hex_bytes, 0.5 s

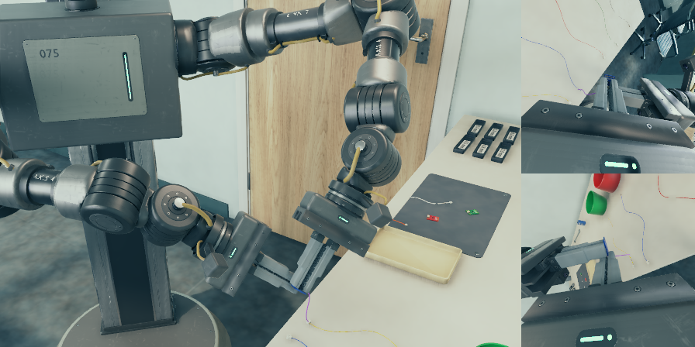R 45 514 603, 85 53 -7, -50 74 -45, 2. L 59 500 590, -50 74 -46, -85 -52 8, 6. Camera 645, 0 48 88, 100 0 0

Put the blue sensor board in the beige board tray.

8248098037FA7F2802FFF800800800800800800FFF
